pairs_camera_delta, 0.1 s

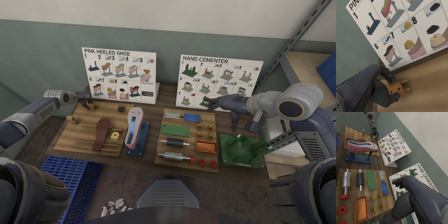R 204 25 515, 0 55 84, -64 -64 42, 96, tips 15 -12 123, 21 106 124, 4 106 125, -13 107 122, -28 104 102. L -473 -45 810, 0 54 84, 15 83 -53, 29, tips 15 -23 125, 24 -64 125, 6 -69 125, -9 -40 58, -21 -40 53. Base. Head 0 57. Camera 697, 0 -54 -84

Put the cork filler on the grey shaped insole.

R: position x=+0 y=+0 z=+0 | L: position x=+1 y=-19 z=-30 rotation rx=+0.0 ry=+0.0 rz=+0.0 grip=-15 thumb thumb_x=+1 thumb_y=-10 thumb_z=-2 index index_x=-1 index_y=+5 index_z=-1 middle middle_x=+0 middle_y=+6 middle_z=-2 ring ring_x=-1 ring_y=-1 ring_z=-1 little little_x=+0 little_y=+0 little_z=+0 | base forward=+0 left=+0 turn_left=+0.0
